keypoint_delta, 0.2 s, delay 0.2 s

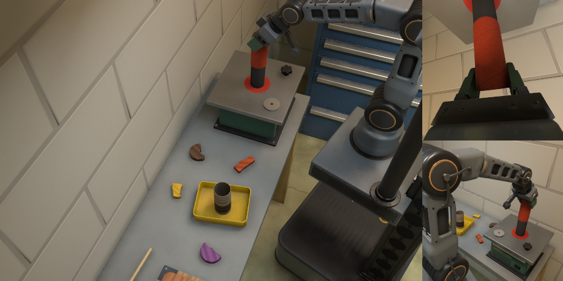R 115 938 1122, -51 81 28, -50 -2 -86, 51. Camera 1287, -3 79 61, 100 4 0

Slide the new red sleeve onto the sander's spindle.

R500558500498500495502500503
